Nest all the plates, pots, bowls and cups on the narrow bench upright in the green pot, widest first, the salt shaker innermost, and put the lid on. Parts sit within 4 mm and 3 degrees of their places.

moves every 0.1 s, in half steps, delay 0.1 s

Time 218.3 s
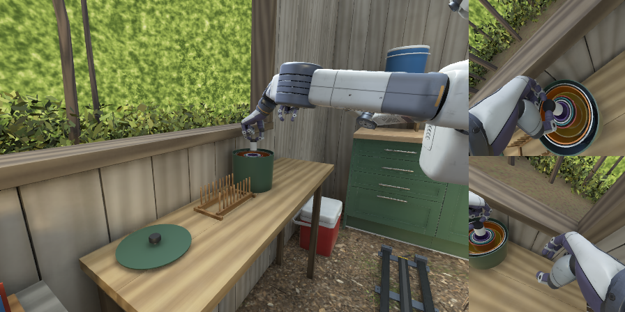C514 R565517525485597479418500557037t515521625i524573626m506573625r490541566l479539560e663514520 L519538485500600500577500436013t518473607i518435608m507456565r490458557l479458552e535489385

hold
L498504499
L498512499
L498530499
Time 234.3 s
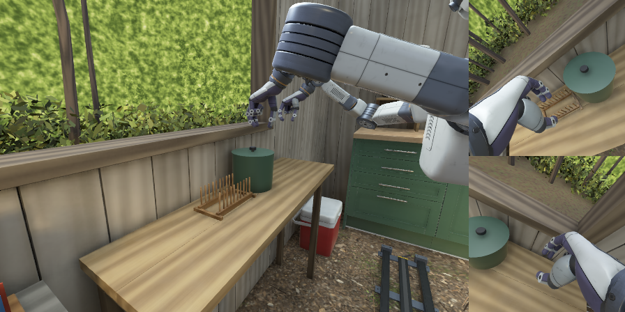C514 R565517525485597479418500557037t515521625i524573626m506573625r490541566l479539560e663514520 L523515443500600500582500442039t515480625i524426625m507427625r490460566l479461560e527476346

hold
hold
hold
hold
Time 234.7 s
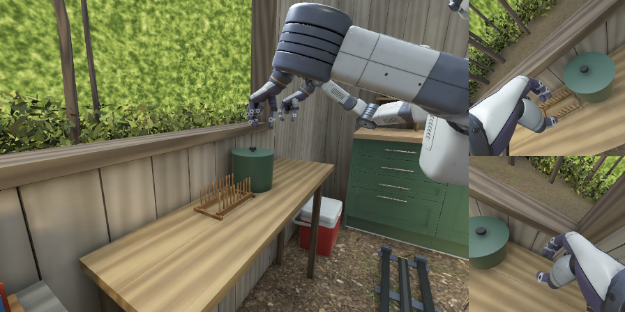C514 R565517525485597479418500557037t515521625i524573626m506573625r490541566l479539560e663514520 L523515443500600500582500442039t515480625i524426625m507427625r490460566l479461560e527476346

done
